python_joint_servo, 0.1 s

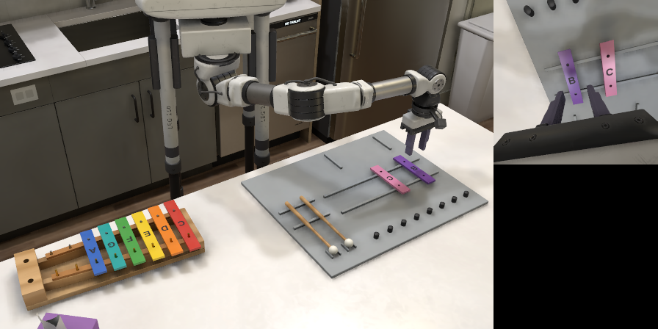R joints -29 105 -95 78 -74 88 85, 455 556 102, 0 0 -100, 38 -93 0, 42. Torso joints 637. Base. Camera 1746 -129 1041, -80 11 -59, 14 99 0
arm.servo_j([-0.513, 1.832, -1.660, 1.367, -1.298, 1.540, 1.475])
arm.gripper.move(0.042)
torso.move(0.637)
base.move(0.000, 0.000, 0.000)

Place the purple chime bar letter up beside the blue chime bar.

arm.servo_j([-0.533, 1.797, -1.686, 1.354, -1.329, 1.502, 1.469])
